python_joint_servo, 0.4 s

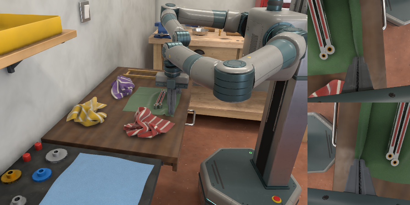R joints 96 14 -102 116 -89 78 24, 460 21 823, 0 0 -100, 98 -21 0, 2. L joints 85 50 -88 121 87 -90 -31, 512 236 823, -1 0 -100, -98 21 1, 2. Torso joints 595. Base. Camera 594 1177 1333, -1 -89 -45, -100 1 1
right.servo_j([1.683, 0.240, -1.773, 2.030, -1.552, 1.364, 0.416])
right.gripper.move(0.002)
left.servo_j([1.485, 0.866, -1.538, 2.113, 1.511, -1.569, -0.539])
left.gripper.move(0.002)
torso.move(0.595)
base.move(0.000, 0.000, 0.000)

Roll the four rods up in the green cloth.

right.servo_j([1.686, 0.243, -1.770, 2.026, -1.546, 1.366, 0.407])
right.gripper.move(0.000)
left.servo_j([1.489, 0.864, -1.536, 2.107, 1.516, -1.572, -0.542])
left.gripper.move(0.000)
